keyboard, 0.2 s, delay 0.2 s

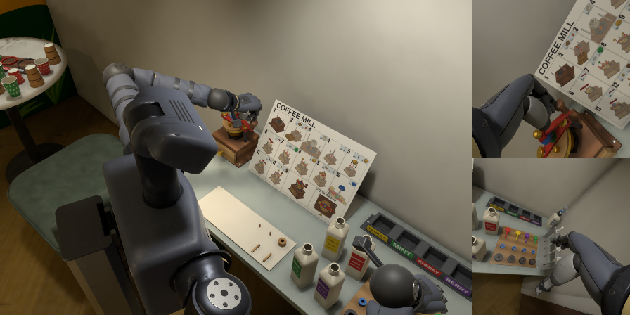R 337 800 377, 0 100 1, 91 0 41, 96, tips 15 -12 123, 21 106 124, 4 106 125, -13 107 122, -28 104 102. L 52 922 1156, 13 93 35, -89 26 -38, 0, tips 21 -44 80, 17 -49 125, 6 -43 75, -10 -40 66, -22 -38 60. Base. Camera 1939, -1 70 72, 100 1 0

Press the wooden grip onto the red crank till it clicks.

L> d4 r11 s7 index 0 1 0 B 0 0 0.1
